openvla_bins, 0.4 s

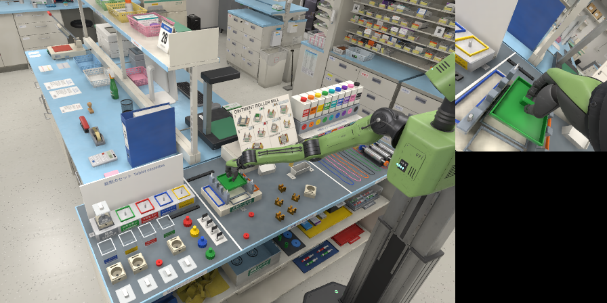R 21 133 1677, -4 79 62, -58 -52 63, 7, tips 15 34 124, 23 56 125, 6 55 125, -10 43 56. Base. Camera 1209, 5 -81 -58

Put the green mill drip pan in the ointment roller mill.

127 152 145 119 125 125 0 128 128 128 128 128 128 128 128 128 128 128 128 128 128 128
